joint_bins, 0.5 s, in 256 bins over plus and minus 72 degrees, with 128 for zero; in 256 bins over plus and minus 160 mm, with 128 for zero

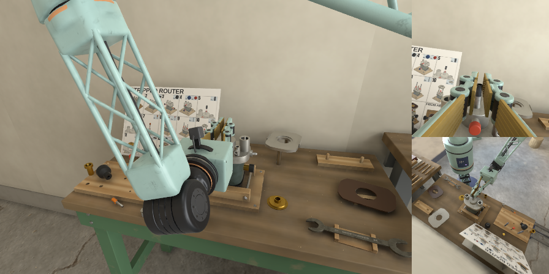R joints -31 62 139 -100 94 -159, 659 -5 995, 67 -74 0, -74 -67 0, 10. Torso joints 162. Base. Camera 140 341 1276, 78 -43 -45, -50 -86 -6

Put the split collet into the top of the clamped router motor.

128 130 127 128 128 129 0 128 128 128 128
